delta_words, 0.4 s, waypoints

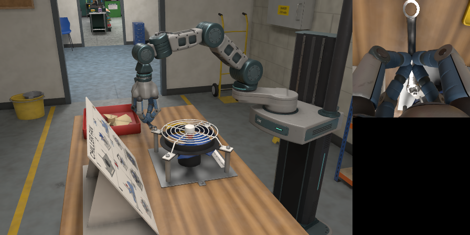R -125 479 1155, 0 100 0, 93 0 -36, 9, tips 0 -12 155, 15 0 155, 0 16 156, -11 0 157. Base. Camera 597, 0 38 92, 100 1 0

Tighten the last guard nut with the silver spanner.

R right 2 near 4 tipaway 0 close 9t500512493i480500487m500477486r525500484 B500500500
